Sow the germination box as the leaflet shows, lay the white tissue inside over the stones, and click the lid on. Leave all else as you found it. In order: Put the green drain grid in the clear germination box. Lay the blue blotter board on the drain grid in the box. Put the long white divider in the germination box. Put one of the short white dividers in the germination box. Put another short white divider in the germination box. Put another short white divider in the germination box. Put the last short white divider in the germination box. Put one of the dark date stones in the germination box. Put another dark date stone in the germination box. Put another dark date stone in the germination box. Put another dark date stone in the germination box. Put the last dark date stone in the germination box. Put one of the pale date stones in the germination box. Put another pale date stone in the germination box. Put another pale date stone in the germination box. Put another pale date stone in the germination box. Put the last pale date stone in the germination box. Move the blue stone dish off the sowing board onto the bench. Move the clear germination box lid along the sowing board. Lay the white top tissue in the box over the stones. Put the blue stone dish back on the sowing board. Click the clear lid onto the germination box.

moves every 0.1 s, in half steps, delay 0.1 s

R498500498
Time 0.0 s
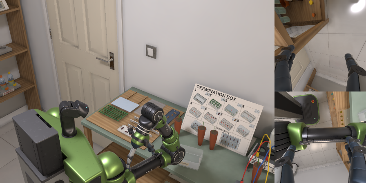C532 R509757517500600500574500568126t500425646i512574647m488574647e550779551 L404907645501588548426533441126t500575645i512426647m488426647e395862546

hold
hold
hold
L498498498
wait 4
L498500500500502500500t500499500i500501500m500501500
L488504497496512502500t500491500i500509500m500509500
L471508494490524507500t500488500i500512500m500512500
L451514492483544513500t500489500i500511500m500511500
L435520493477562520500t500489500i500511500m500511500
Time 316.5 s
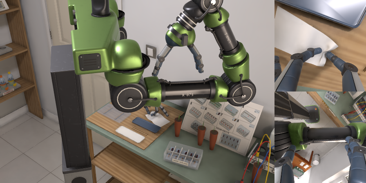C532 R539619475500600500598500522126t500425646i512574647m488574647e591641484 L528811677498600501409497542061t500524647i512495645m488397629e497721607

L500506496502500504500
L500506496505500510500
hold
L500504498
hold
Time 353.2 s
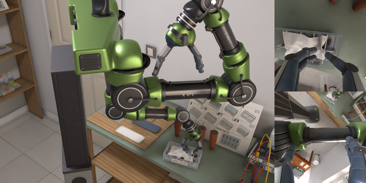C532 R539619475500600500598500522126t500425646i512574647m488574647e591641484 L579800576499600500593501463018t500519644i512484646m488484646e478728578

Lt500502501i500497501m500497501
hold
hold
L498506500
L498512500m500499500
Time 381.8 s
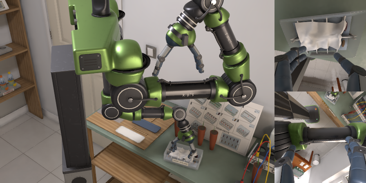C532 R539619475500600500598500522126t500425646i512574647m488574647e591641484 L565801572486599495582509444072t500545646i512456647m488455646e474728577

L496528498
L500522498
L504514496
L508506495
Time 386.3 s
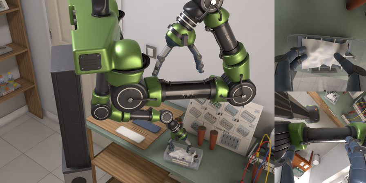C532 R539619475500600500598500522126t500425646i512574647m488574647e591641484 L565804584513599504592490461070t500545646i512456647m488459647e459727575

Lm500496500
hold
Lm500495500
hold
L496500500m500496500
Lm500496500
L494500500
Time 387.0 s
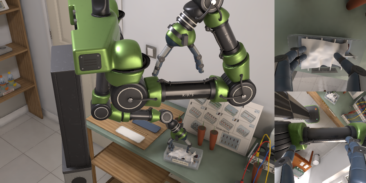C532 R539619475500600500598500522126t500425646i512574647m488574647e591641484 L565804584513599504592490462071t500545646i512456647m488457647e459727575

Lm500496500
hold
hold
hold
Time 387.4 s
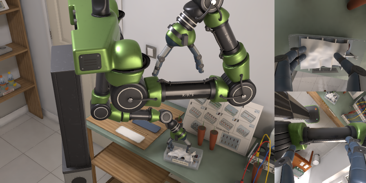C532 R539619475500600500598500522126t500425646i512574647m488574647e591641484 L564804584513599504592490462072t500545646i512456647m488455646e459727575

L498486500m500498500
L498472500
L500456498500500500500m500501500
L497448492500500504500m500502500
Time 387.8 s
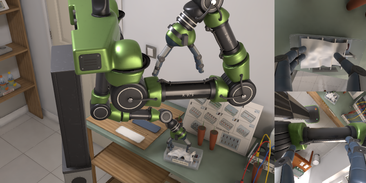C532 R539619475500600500598500522126t500425646i512574647m488574647e591641484 L564803584513599504592490461073t500545646i512456647m488453647e458727575

L496440476497500510500m500503500
L493436462495500516500
L493444458494500521500
L493456464495500518500
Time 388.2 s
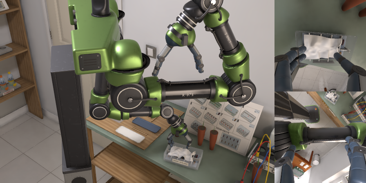C532 R539619475500600500598500522126t500425646i512574647m488574647e591641484 L564794581508600503592493462072t500545646i512456647m488455646e458727575

L494474476
hold
L496496496498500502500
hold
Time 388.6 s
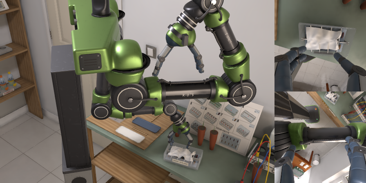C532 R539619475500600500598500522126t500425646i512574647m488574647e591641484 L563788576500600501592500462072t500545646i512456647m488456647e460727576

hold
hold
L489494515500492500500t500504500i500496500m500496500
L477486534500482500500
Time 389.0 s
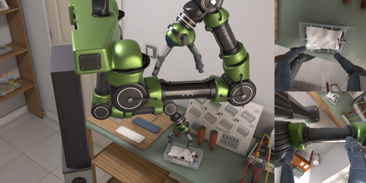C532 R539619475500600500598500522126t500425646i512574647m488574647e591641484 L562788576500600500592500462072t500545646i512456647m488456647e460727576

L457476566500466500500t500504500
L441466591500454500500
L426460612500444500500
L419454623500438500500
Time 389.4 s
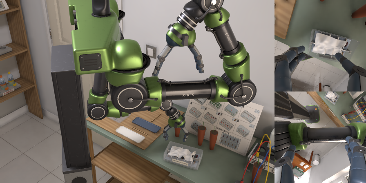C532 R539619475500600500598500522126t500425646i512574647m488574647e591641484 L556784587500600500598500480079t500549646i512453647m488452647e455726574

L416452629502434500500
L414454631502434502500
L412462633502432502500
L412474635502432502500
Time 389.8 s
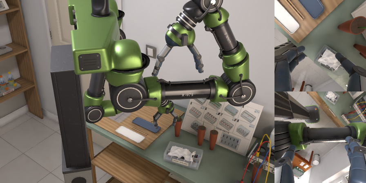C532 R539619475500600500598500522126t500425646i512574647m488574647e591641484 L542777608501600499599500517080t500549646i512452647m488452647e449724565

L412498633502432502500
L414520633502434502500
L417550627502436502500
L423574618502440502500
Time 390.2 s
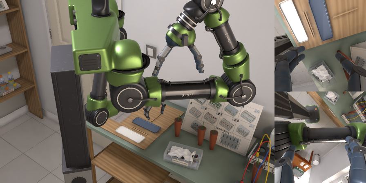C532 R539619475500600500598500522126t500425646i512574647m488574647e591641484 L529777630501600499585500552080t500549646i512452647m488452647e454724557

L432594604502448502500
L440600587502456502500
L455588566502468502500
L467568547502476500500
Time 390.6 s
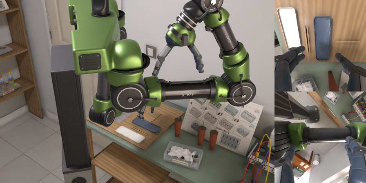C532 R539619475500600500598500522126t500425646i512574647m488574647e591641484 L518792646500600499566501575080t500549646i512452647m488452647e463726559

L480540528
L489520513
hold
hold
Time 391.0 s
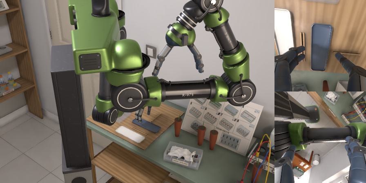C532 R539619475500600500598500522126t500425646i512574647m488574647e591641484 L515799651501600499560500580080t500549646i512452647m488452647e466727561

hold
hold
L500514498
L500530498500498502500
L498550498
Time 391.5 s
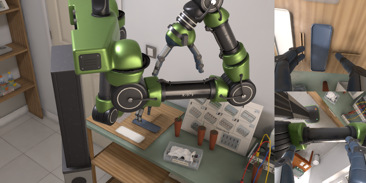C532 R539619475500600500598500522126t500425646i512574647m488574647e591641484 L515800651500600500560500580080t500549646i512452647m488452647e466727561

L498558498502498502500
L498556498502498500500
L498544498
L498526500
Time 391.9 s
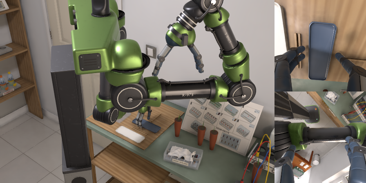C532 R539619475500600500598500522126t500425646i512574647m488574647e591641484 L515810651499600500559500581080t500549646i512452647m488452647e467727564

hold
hold
hold
Lt500496500i500504500m500504500
Lt500489500i500512500m500512500
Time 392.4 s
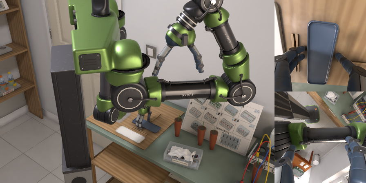C532 R539619475500600500598500522126t500425646i512574647m488574647e591641484 L515811651500600501559500581079t500549646i512452647m488452647e467727564

Lt500489500i500512500m500512500
Lt500499500i500501500m500501500
Lt500495499i500503500m500503500
Lt500489498i500507499m500508499
Lt500483497i500513498m500513498
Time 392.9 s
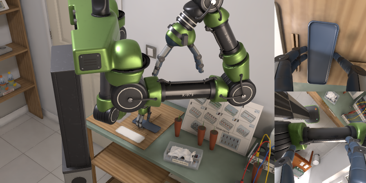C532 R539619475500600500598500522126t500425646i512574647m488574647e591641484 L515811651500600501559500581064t500541646i512460647m488460647e467727564

hold
L498496498t500484497i500514498m500514498
L498486498
L500474500500502500500
L508458505500510500500
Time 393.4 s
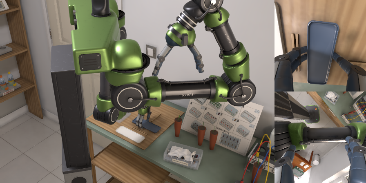C532 R539619475500600500598500522126t500425646i512574647m488574647e591641484 L515811651500600501559500581061t500539645i512461646m488461646e467727564

L521450510500524500500
L546458523500548500500
L569476535500572500500
L586494544498590500500
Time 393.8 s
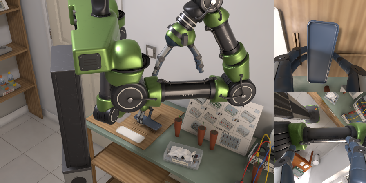C532 R539619475500600500598500522126t500425646i512574647m488574647e591641484 L518804653499600501568500573061t500539645i512461646m488461646e467727565

L594502547498596498500
L596504549500598498500
L596502549500600498500
L594502547500600498500
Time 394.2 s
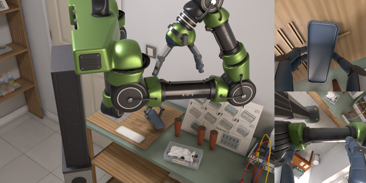C532 R539619475500600500598500522126t500425646i512574647m488574647e591641484 L535804661499600501597501523061t500539645i512461646m488461646e478728586

L594500547500598498500
L590500543500594498500
L585500542500588498500
L569500533500574498500
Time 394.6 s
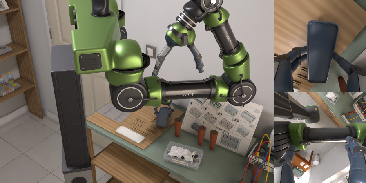C532 R539619475500600500598500522126t500425646i512574647m488574647e591641484 L550805669500600501595501468061t500539645i512461646m488461646e492722606

L552498524500556500500
L529496514500532500500
hold
hold
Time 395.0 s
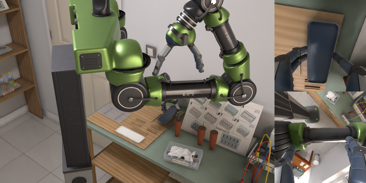C532 R539619475500600500598500522126t500425646i512574647m488574647e591641484 L559806673500600501581501442061t500539645i512461646m488461646e500716616

hold
hold
hold
hold
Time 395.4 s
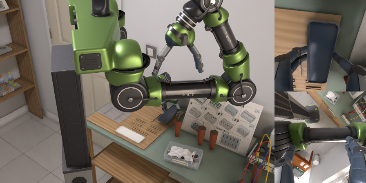C532 R539619475500600500598500522126t500425646i512574647m488574647e591641484 L559805673500600501580501440061t500539645i512461646m488461646e500716617

hold
L500496496
hold
hold
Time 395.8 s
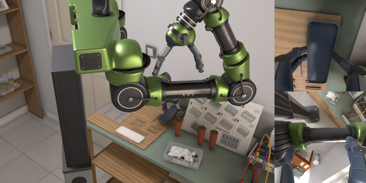C532 R539619475500600500598500522126t500425646i512574647m488574647e591641484 L559806673500600501580501440061t500539645i512461646m488461646e500716617

hold
hold
hold
L498510498496500498500
L498524498494500498500
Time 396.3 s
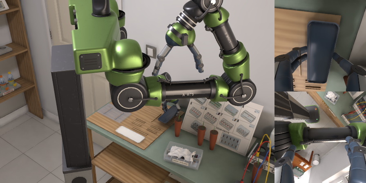C532 R539619475500600500598500522126t500425646i512574647m488574647e591641484 L559805673500600501580501440061t500539645i512461646m488461646e500716617

L498532498
L498532498496500498500
L498520498
hold
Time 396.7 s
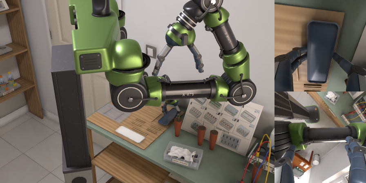C532 R539619475500600500598500522126t500425646i512574647m488574647e591641484 L559811673501600498580498440061t500539645i512461646m488461646e503712623

hold
hold
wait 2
Lt500492499i500507499m500507499
Lt500499500i500500501m500500501
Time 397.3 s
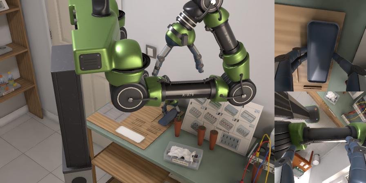C532 R539619475500600500598500522126t500425646i512574647m488574647e591641484 L559811673501600498580498440061t500539645i512461646m488461646e504711623

Lt500501500i500498500m500498500
Lt500502500i500497500m500497500
L496502496t500503500i500496500m500496500
Lt500507500i500492500m500492500
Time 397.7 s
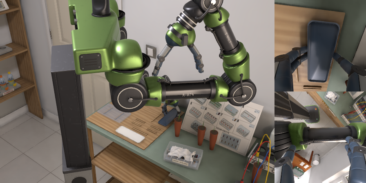C532 R539619475500600500598500522126t500425646i512574647m488574647e591641484 L560811673501600498580498440065t500542645i512460646m488460646e504711623

Li500491500m500491500
Li500490500m500490500
Li500492500m500492500
Lm500493500
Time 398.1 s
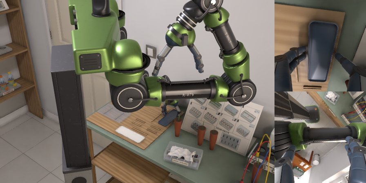C532 R539619475500600500598500522126t500425646i512574647m488574647e591641484 L560811673501600498580498440078t500548645i512453646m488453646e504711623

L496488498i500495501
L496464498i500497501
L496440498i500500501m500502501
L498426498i500504500m500505500
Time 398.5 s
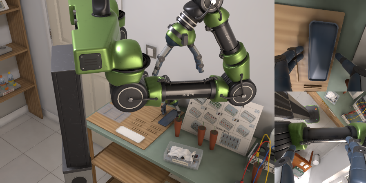C532 R539619475500600500598500522126t500425646i512574647m488574647e591641484 L559810673501600498580498440083t500548645i512448647m488448646e503713621

L498436496i500505500
L498458496
hold
hold
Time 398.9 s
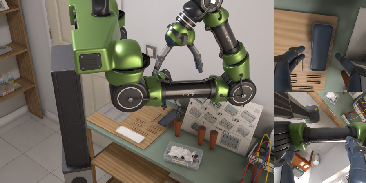C532 R539619475500600500598500522126t500425646i512574647m488574647e591641484 L559800673501600498580498440079t500548645i512452647m488452646e499716616

hold
hold
L478496500502492500500t500504501i500496500m500497501
L454496504502480500500t500512501i500488500m500488501
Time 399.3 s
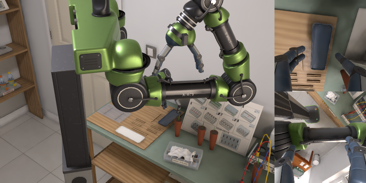C532 R539619475500600500598500522126t500425646i512574647m488574647e591641484 L559799673501600498580498440078t500548645i512453647m488452646e499717616

L416494506500464500500t500520500i500480499m500480500
L387492513500450500500t500523500i500481501m500481501
L361492515500438502500i500486500m500485499
L347492518500432502500i500491499m500491499
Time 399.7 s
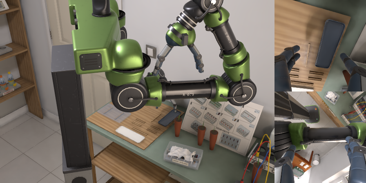C532 R539619475500600500598500522126t500425646i512574647m488574647e591641484 L546798675502600498591498458121t500570646i512433647m488432647e488723607

L341492518500428502500i500495499
L339492518500428502500
L337492517502428502500
L337492517502428502500
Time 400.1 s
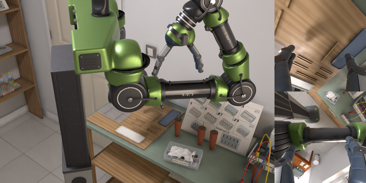C532 R539619475500600500598500522126t500425646i512574647m488574647e591641484 L523797678502600498600498493126t500575646i512426646m488426646e480726599

L337492519500426504500
L337492519500426504500
L337492519500426504500
L337492519502428502500
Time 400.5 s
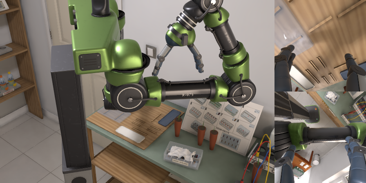C532 R539619475500600500598500522126t500425646i512574647m488574647e591641484 L496796681502600499594499534126t500575646i512426646m488426646e475728590

L345492518502432502500
L357492517502436502500
L385494513500448502500
L415496511500462502500
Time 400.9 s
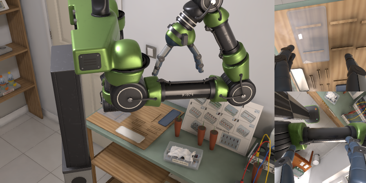C532 R539619475500600500598500522126t500425646i512574647m488574647e591641484 L471795684502600500573499568126t500575646i512426646m488426646e472728588

L448498508500478502500
L474498504
hold
hold
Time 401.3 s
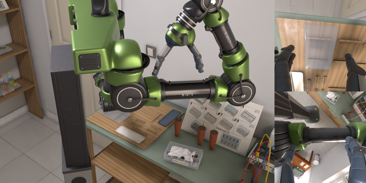C532 R539619475500600500598500522126t500425646i512574647m488574647e591641484 L460795686501600500561499580126t500575646i512426646m488426646e471728589

hold
L504514494500500502500
L507530491
L513550487498500502500
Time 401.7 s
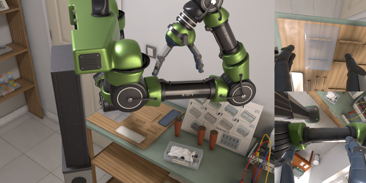C532 R539619475500600500598500522126t500425646i512574647m488574647e591641484 L460797685500600500560500580126t500575646i512426646m488426646e471728588

L515560485
L515564485
L511562487
L507550491
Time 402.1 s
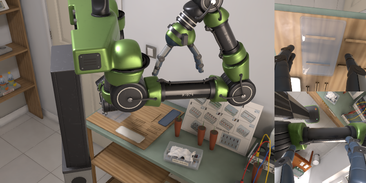C532 R539619475500600500598500522126t500425646i512574647m488574647e591641484 L463807683499600500560501580126t500575646i512426646m488426646e471728588

L504536494
L500520496
hold
L498502498
